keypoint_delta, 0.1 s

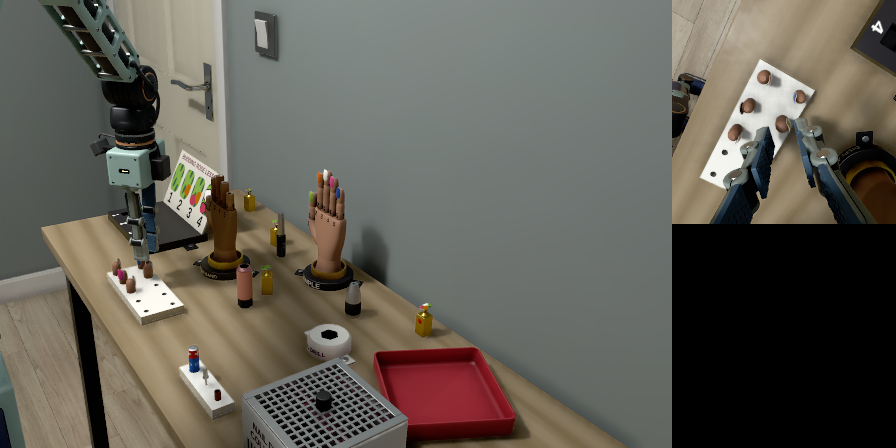R -319 497 1023, 0 100 0, 18 0 98, 25. Base. Camera 575, 1 40 92, 100 -3 0

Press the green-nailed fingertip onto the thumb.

R500502500499500499499500499
